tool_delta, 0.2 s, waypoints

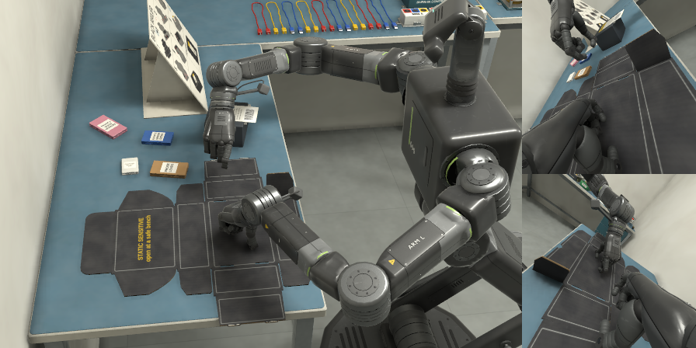R -73 1093 1352, -1 100 -9, -6 -9 -99, 29, tips 16 16 107, 16 77 107, 6 44 74, -10 40 66, -22 39 60. L -28 1176 1166, -1 100 0, 53 0 -85, 29, tips 16 -16 107, 16 -77 107, 6 -43 74, -10 -40 66, -22 -39 60. Base. Camera 1175, 1 64 77, 100 -1 0

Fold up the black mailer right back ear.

R447497513500500503501t500500499m500500499r500500500l501500500 L501501514499501500504t501502500i499496502m500500501r500500500l500500500 B500500500
